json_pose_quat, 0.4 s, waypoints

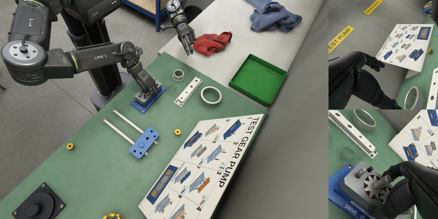R 483 -144 59, -1 -1 -100, 100 1 -1, 52, tips 13 8 105, 20 73 105, 6 73 105, -8 36 47, -18 35 43. L 540 71 165, 67 -20 -72, -47 64 -61, 80, tips 13 7 104, 20 -85 106, 5 -86 105, -9 -34 55, -19 -34 49. Base. Camera 779 -466 690, -25 40 -88, 80 59 4
{"right": {"position": [0.483, -0.144, 0.059], "rotation": [0.001, 0.703, 0.711, -0.006], "gripper": 0.052, "thumb": [0.013, 0.008, 0.105], "index": [0.020, 0.073, 0.105], "middle": [0.006, 0.073, 0.105], "ring": [-0.008, 0.036, 0.047], "little": [-0.018, 0.035, 0.043]}, "left": {"position": [0.540, 0.071, 0.165], "rotation": [0.292, -0.354, 0.857, -0.235], "gripper": 0.080, "thumb": [0.013, 0.007, 0.104], "index": [0.020, -0.085, 0.106], "middle": [0.005, -0.086, 0.105], "ring": [-0.009, -0.034, 0.055], "little": [-0.019, -0.034, 0.049]}, "base": [0.000, 0.000, 0.000]}

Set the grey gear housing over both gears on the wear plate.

{"right": {"position": [0.482, -0.144, 0.059], "gripper": 0.069, "thumb": [0.013, -0.001, 0.105], "index": [0.020, 0.079, 0.105], "middle": [0.005, 0.080, 0.105], "ring": [-0.008, 0.035, 0.049], "little": [-0.018, 0.034, 0.045]}, "left": {"gripper": 0.079, "index": [0.020, -0.084, 0.106], "little": [-0.018, -0.034, 0.049]}}
